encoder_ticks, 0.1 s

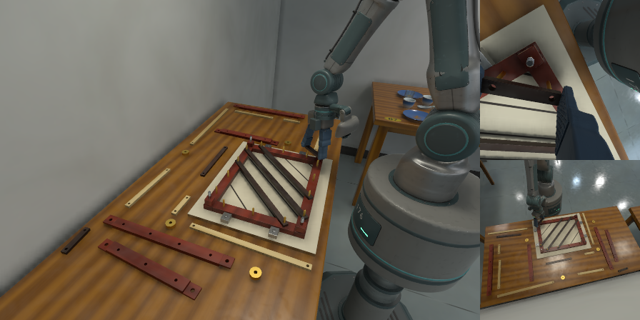R joints 44 17 140 8 34 -72, 260 -194 84, -7 17 -98, -36 92 18, 81. Torso joints 202. Base. Camera 577 563 576, -4 -83 -56, -100 4 2
2546,2236,3639,2138,2429,1228,81,202,0,0,2048

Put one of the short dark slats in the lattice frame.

2546,2236,3642,2136,2420,1230,72,202,0,0,2048
